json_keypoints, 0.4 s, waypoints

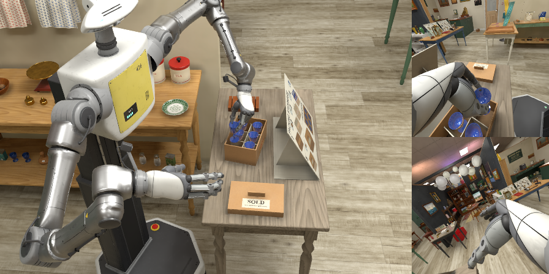R 530 -291 1410, 22 88 -43, 98 -17 14, 104, tips 9 -10 133, 25 112 135, 7 113 135, -11 113 131. L 329 369 987, -30 -36 -88, -80 60 2, 24, tips 14 -21 134, 16 -74 135, 7 -48 67, -11 -46 60. Base. Camera 948 -977 2238, -37 65 -66, 89 45 -6
{"right": {"points": [504.1, -396.3, 1461.7, 469.7, -280.1, 1402.1, 590.3, -301.6, 1418.9], "thumb": [8.8, -10.0, 133.1], "index": [24.9, 112.2, 134.9], "middle": [6.5, 112.7, 135.3], "ring": [-11.4, 113.1, 131.4]}, "left": {"points": [364.4, 411.7, 1093.1, 311.4, 381.7, 987.5, 346.3, 355.4, 986.5], "thumb": [13.8, -21.4, 134.0], "index": [15.8, -74.2, 135.3], "middle": [7.2, -48.3, 67.3], "ring": [-11.0, -46.2, 60.3]}, "base": [0.0, 0.0, 0.000]}

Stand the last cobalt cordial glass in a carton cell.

{"right": {"points": [504.4, -396.3, 1461.7, 470.0, -280.1, 1402.0, 590.6, -301.6, 1418.9]}, "left": {"points": [366.6, 410.0, 1040.2, 319.1, 376.7, 934.2, 341.9, 359.5, 933.2], "thumb": [13.8, -35.4, 131.8], "index": [17.8, -60.1, 132.0], "middle": [7.1, -48.2, 67.7], "ring": [-11.0, -45.7, 60.5]}}
